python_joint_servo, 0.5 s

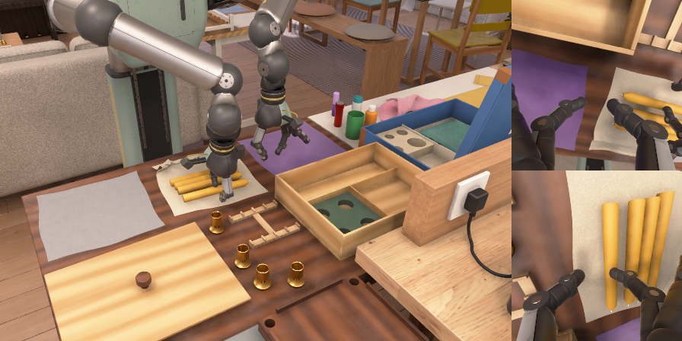R joints 101 7 -124 69 -67 35 -21, 564 -74 832, -24 4 -97, -96 13 24, 33, tips 0 -25 145, 23 103 129, 0 25 146, -23 103 129. L joints 115 13 -127 91 -58 23 -99, 565 83 890, 0 -1 -100, 7 -100 1, 28, tips 0 23 145, 23 -102 129, 0 -22 147, -23 -103 129. Torso joints 676. Base. Camera 1394 -515 1505, -70 46 -55, 55 83 0
right.servo_j([1.768, 0.128, -2.171, 1.212, -1.173, 0.609, -0.361])
right.gripper.move(0.033)
right.move_thumb(0.000, -0.025, 0.145)
right.move_index(0.023, 0.103, 0.129)
right.move_middle(0.000, 0.025, 0.146)
right.move_ring(-0.023, 0.103, 0.129)
left.servo_j([2.004, 0.230, -2.216, 1.592, -1.016, 0.407, -1.732])
left.gripper.move(0.028)
left.move_thumb(0.000, 0.023, 0.145)
left.move_index(0.023, -0.102, 0.129)
left.move_middle(0.000, -0.022, 0.147)
left.move_ring(-0.023, -0.103, 0.129)
torso.move(0.676)
base.move(0.000, 0.000, 0.000)

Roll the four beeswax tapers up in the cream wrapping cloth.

right.servo_j([1.761, 0.112, -2.184, 1.175, -1.172, 0.621, -0.379])
right.gripper.move(0.031)
right.move_thumb(0.000, -0.026, 0.145)
right.move_middle(0.000, 0.023, 0.147)
right.move_ring(-0.023, 0.102, 0.130)
left.move_middle(0.000, -0.023, 0.147)
